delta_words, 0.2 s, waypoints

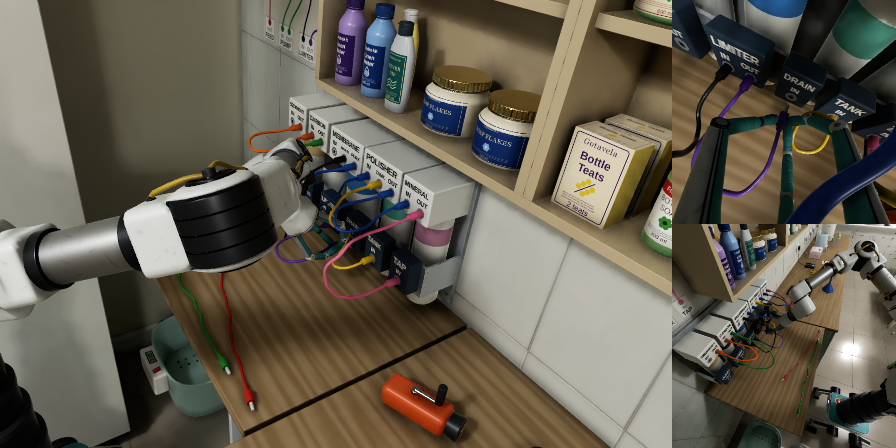R 46 671 947, 51 75 43, 54 11 -84, 8, tips 0 -15 198, 8 5 198, 1 6 194. Base. Camera 780, 4 54 84, 100 -8 0

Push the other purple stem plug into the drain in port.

R right 6 away 5 tipaway 0 open 16t500526490i471483484m518483489 B500500500
